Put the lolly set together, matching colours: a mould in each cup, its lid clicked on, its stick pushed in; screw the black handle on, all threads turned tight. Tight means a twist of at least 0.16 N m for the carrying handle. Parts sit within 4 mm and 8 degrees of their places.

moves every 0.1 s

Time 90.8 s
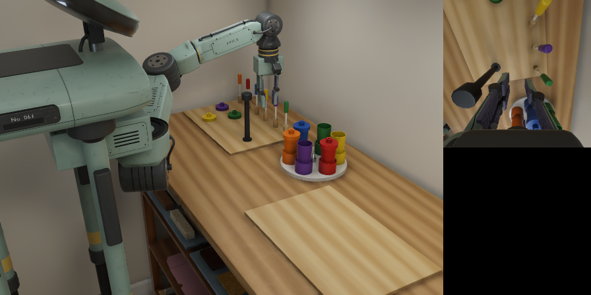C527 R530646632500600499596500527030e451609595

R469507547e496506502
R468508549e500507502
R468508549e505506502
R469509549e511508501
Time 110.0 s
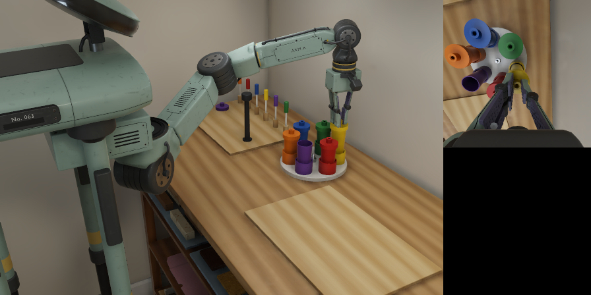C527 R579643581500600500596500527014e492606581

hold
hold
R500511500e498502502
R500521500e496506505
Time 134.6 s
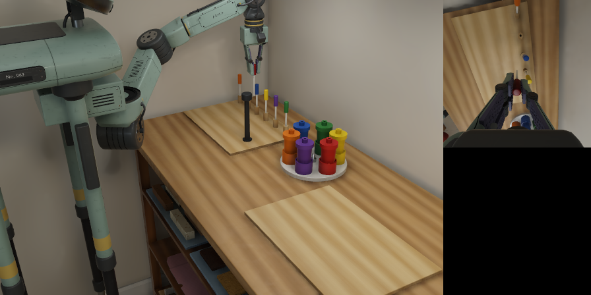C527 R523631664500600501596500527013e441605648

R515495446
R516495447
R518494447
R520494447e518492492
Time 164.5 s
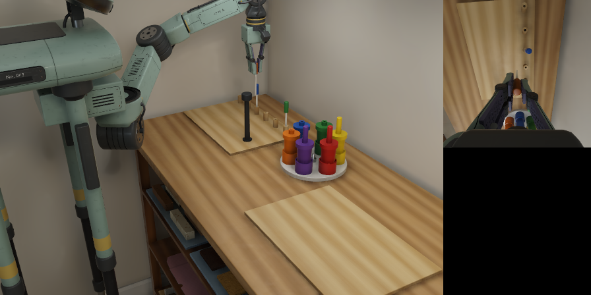C527 R524629659500600501593500537013e441601646

R517493445499502500500e511493494
R517493445499502500500e513493493
R517494446499503500500e516492492
R517494447e518492491
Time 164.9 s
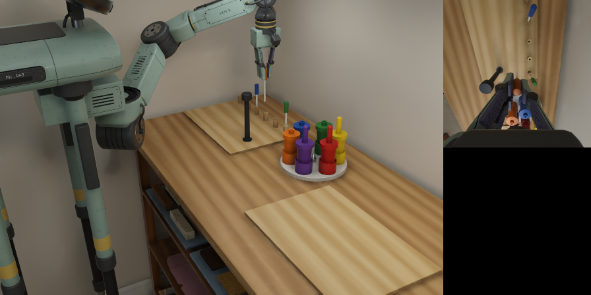C527 R531626636500600501594500534013e447597643

R517494447499502500500e520491489
R517493446499502500500
R517493446499503500500
R517493446
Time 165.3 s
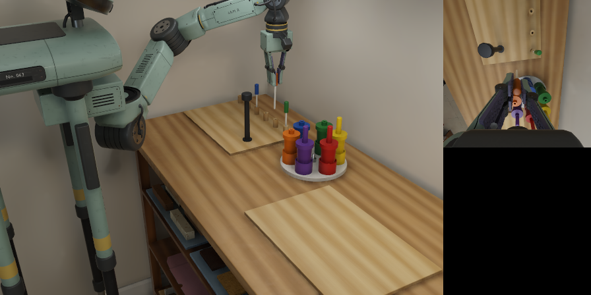C527 R537623614499600500595501531013e456594637

R517494448500502499500e524490482
R517494447500502499500e526491480
R516495448500502500500e532502483
R514497454499502500500e531506485
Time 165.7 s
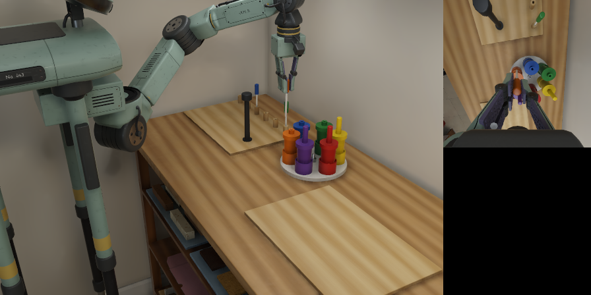C527 R543620592500600501596500528013e467592629

R510504471e519505491
R504508485
R501508495
R501505499
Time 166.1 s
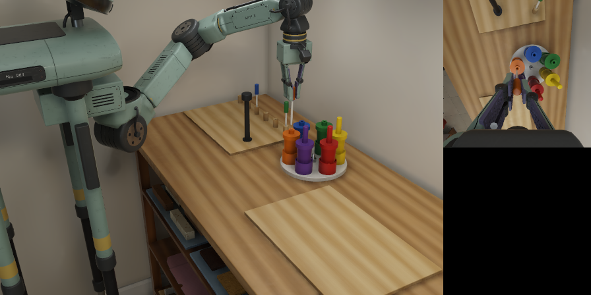C527 R545623583500600500596500527013e472593627

hold
R500501501
hold
hold
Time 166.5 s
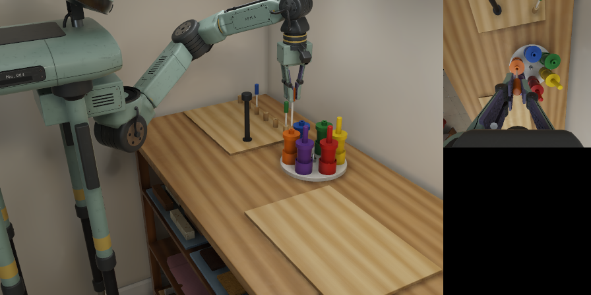C527 R545623583500600500596500527013e472594627

hold
R500506500
R500512501
R500516501
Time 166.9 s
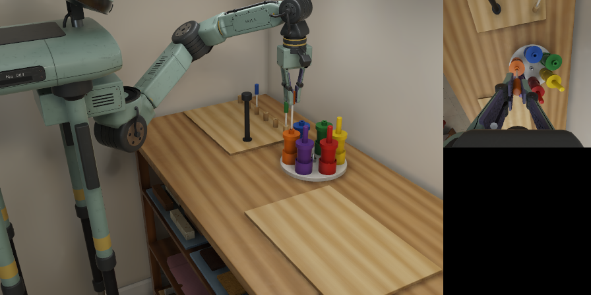C527 R545627584500600500596500527013e472595628

R500517501
R500524500
R500533500
R500535500e498513509
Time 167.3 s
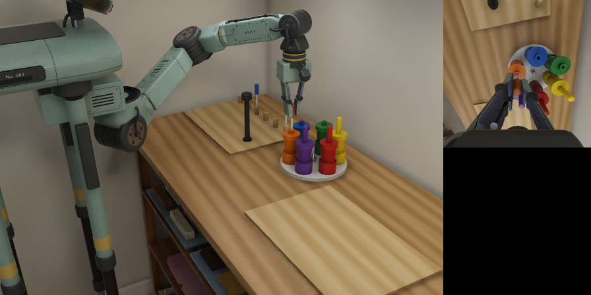C527 R545638584500600500596500527013e472600631

R500531500
R499523500
R500516500
R500508500
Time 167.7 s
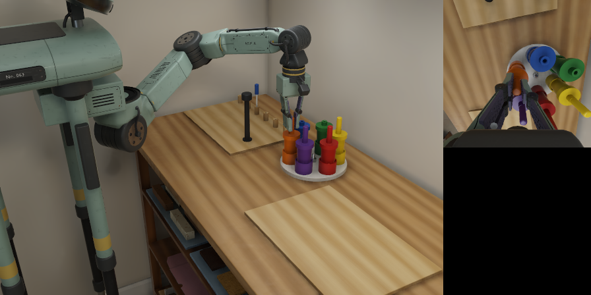C527 R545646584500600500596500527013e472604634

hold
hold
R500502500500500500513
hold
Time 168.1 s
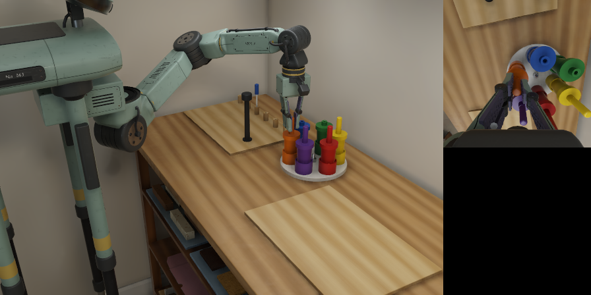C527 R545647584500600500596500527016e472604634

hold
hold
hold
hold
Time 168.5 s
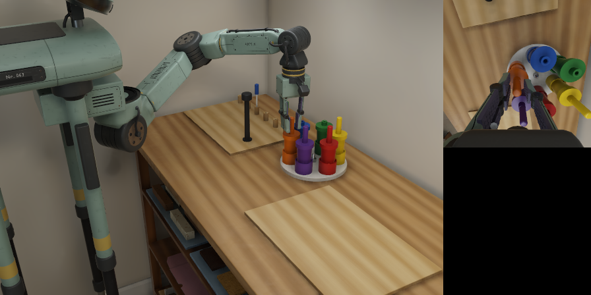C527 R545647584500600500596500527027e472604634

R500492500500500500504
R500479500
R500467501
R500462504e499482490
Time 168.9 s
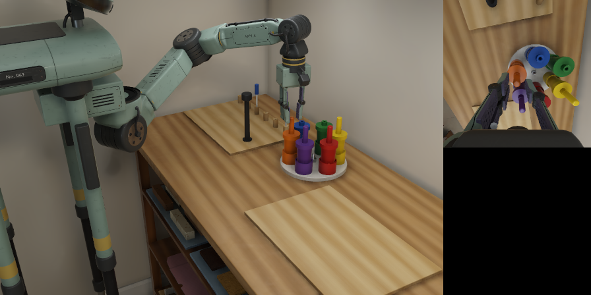C527 R545637584500600500596500527030e472601632

R500467515
R500475529
R500487541
R501496550
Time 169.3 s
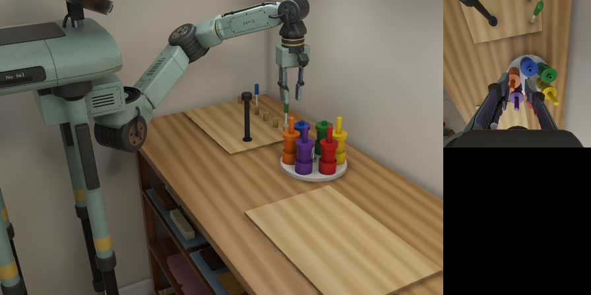C527 R545628596500600499596500527030e469598632

R500502553e487505511
R500505554e487505511
R500506553501500500500e490507510
R501509552e492509509
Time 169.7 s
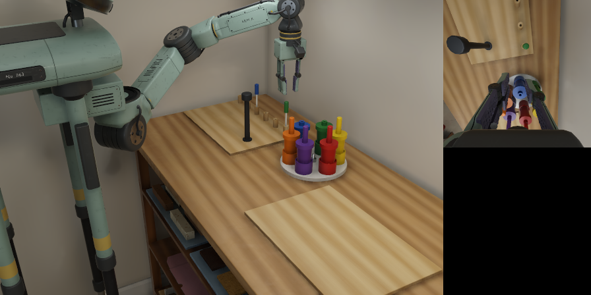C527 R546630619500600499596500527030e464601637

R500514548e493511509
R500521540e493512509
R500523528
R501521515
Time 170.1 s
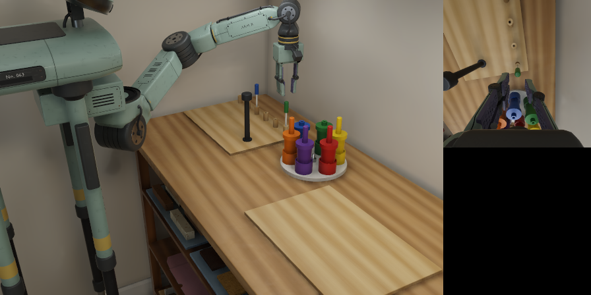C527 R547638633500600500596500527030e462605641

R500515505
R500509501
R500504500
hold
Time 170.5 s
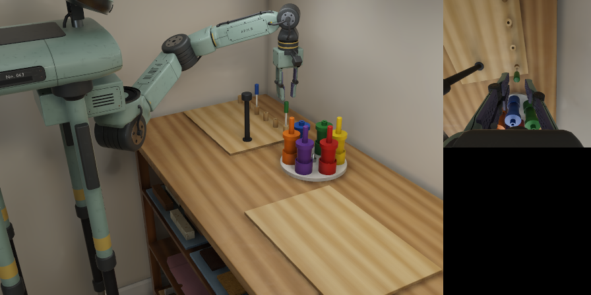C527 R547642634500600500596500527030e461608642

hold
hold
R500514500
R500528500
R500532500
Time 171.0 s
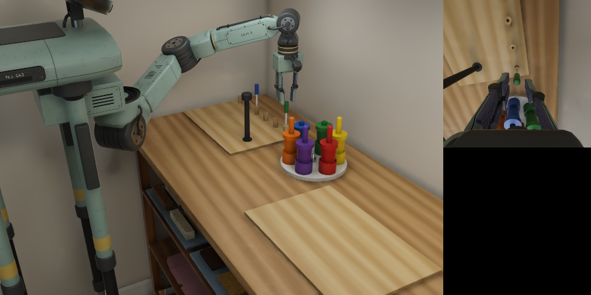C527 R547647634500600500596500527030e461611643

R500524499e497509505
R500513500
hold
hold
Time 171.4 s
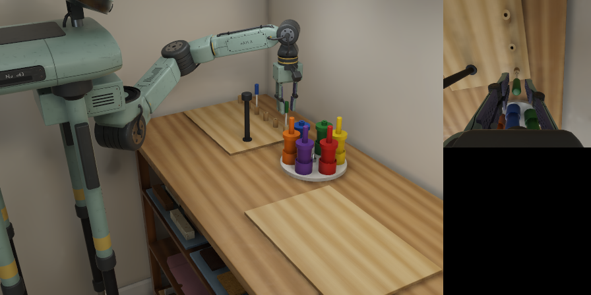C527 R547654634500600500596500527030e460613645

R500500500500500500479
hold
hold
hold
